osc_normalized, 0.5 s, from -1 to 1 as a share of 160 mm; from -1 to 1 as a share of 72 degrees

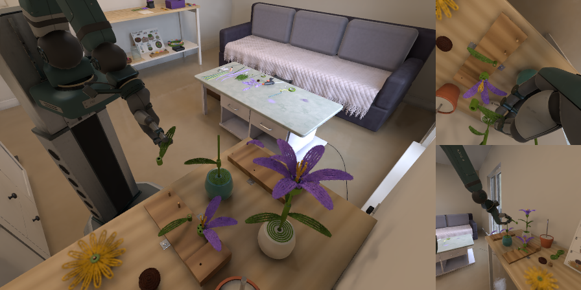R 520 -104 1102, 93 -34 -14, -6 25 -97, 0, tips 16 40 124, 24 55 125, 7 54 125. Base. Camera 823 -403 1443, -35 66 -66, 88 47 -1

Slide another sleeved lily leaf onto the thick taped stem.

[0.279, 0.707, 0.177, 0.058, 0.019, 0.125, 1.00, 0.000, 0.000, 0.000, 0.000, 0.000, 0.000, 0.000, 0.000, 0.000, 0.000, 0.000, 0.000]
